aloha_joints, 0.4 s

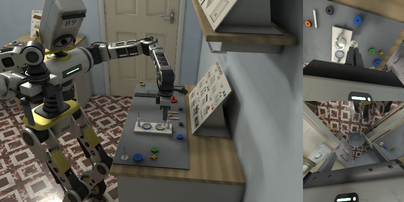R joints -3 115 36 124 -50 100 -133, 278 -293 1079, 0 0 -100, 0 100 0, 110. L joints 103 31 -109 84 -78 79 74, 509 157 886, 1 0 -100, 41 -91 0, 4. Torso joints 337. Base. Camera 922 -747 1539, -41 76 -50, 87 49 2
[1.797, 0.548, -1.899, 1.469, -1.361, 1.381, 1.287, 0.04, -0.047, 2.013, 0.627, 2.167, -0.877, 1.739, -2.328, 1.00, 0.337, 0.000, 0.000, 0.000]

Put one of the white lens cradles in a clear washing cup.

[1.841, 0.731, -1.915, 1.692, -1.390, 1.389, 1.328, 0.00, -0.047, 2.013, 0.627, 2.166, -0.878, 1.739, -2.329, 1.00, 0.337, 0.000, 0.000, -0.001]
